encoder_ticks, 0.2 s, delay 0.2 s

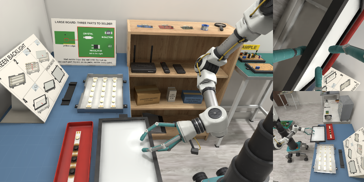R joints 15 32 -77 105 -43 -76 96, 515 -82 17, 89 -10 -45, 45 -6 89, 46, tips 0 -30 199, 26 15 200, -25 15 200. Torso joints 436. Base. Camera 692 382 618, -22 -80 -56, -97 23 5
2219,2408,1176,3243,1556,1188,3144,46,0,-30,199,26,15,200,-25,15,200,436,0,0,2048

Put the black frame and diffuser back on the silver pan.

2216,2410,1168,3229,1512,1191,3170,32,0,-23,200,18,11,200,-18,11,200,436,0,0,2048
